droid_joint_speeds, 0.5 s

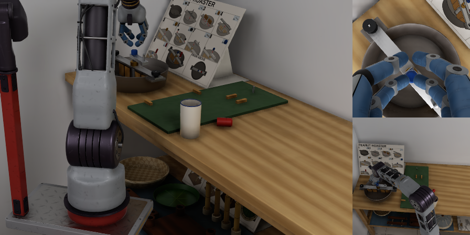R joints -9 9 97 0 48 89, 899 90 156, 43 6 -90, 17 -99 1, 4, tips 18 -11 147, 18 9 147, -18 10 147, -18 -11 147. Torso joints 173. Camera -901 -531 656, 89 23 -38, 26 -97 2

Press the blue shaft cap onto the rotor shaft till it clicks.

[0.00, 0.01, 0.05, 0.00, -0.06, 0.00, 1.00, 0.000, 0.029, -0.012, 0.000, -0.040, -0.018, 0.000, -0.040, -0.018, 0.000, 0.039, -0.018, 0.000]
